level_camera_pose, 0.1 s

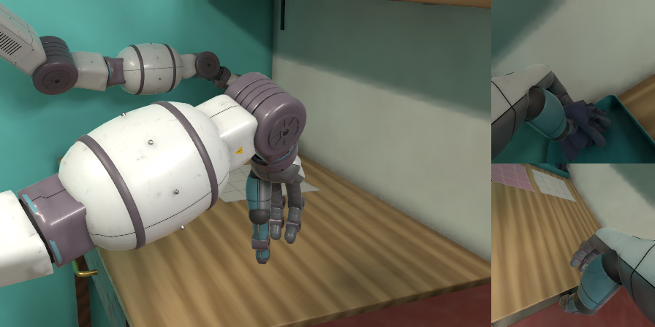R 46 394 854, 0 100 -1, 37 1 93, 61, tips 21 17 153, 30 99 154, 6 99 154. L 52 442 1867, 30 93 18, -87 35 -35, 8, tips 14 -43 152, 25 -70 153, 7 -73 155. Base. Camera 543, 0 30 95, 100 -1 0
R511598464500600499537501593061t500500500i500500500m500500500 L513611717530593518413535465008t500500500i500500500m500500500 B500500500

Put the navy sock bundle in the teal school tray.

R511598464500600499537501593062 L509619715540589522417545467000t512464485i503522490m500515493
